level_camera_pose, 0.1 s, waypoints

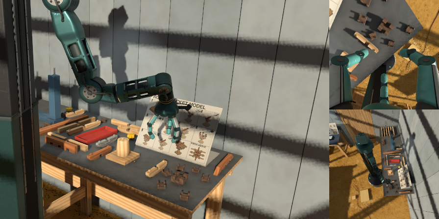R 33 475 1211, 0 100 0, -31 0 -95, 84, tips 0 -51 153, 43 25 152, -43 25 152. Base. Camera 696, 2 29 96, 100 -7 0
R508619553500600500469500405084t500500500i500500500m500500500 B500500500

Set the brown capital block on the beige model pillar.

R508619553500600499469500405084 B509500480
